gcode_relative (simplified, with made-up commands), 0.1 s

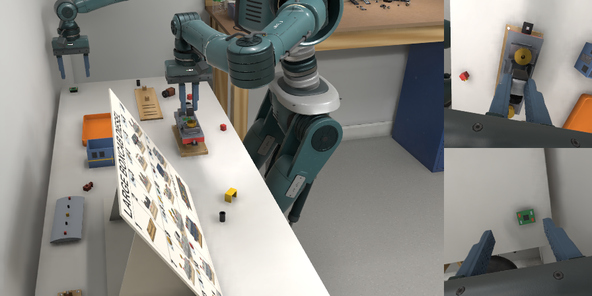R 634 -278 912, 0 0 -100, 100 1 0, 67. L 328 169 965, 1 -1 -100, 100 1 1, 19. Base. Camera 506 1295 1485, -20 -85 -49, -97 23 0

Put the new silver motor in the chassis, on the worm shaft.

T2 G91 G1 X0.1 Y-0.1 Z-6.2 A0.0 B0.0 C0.0 S0.0
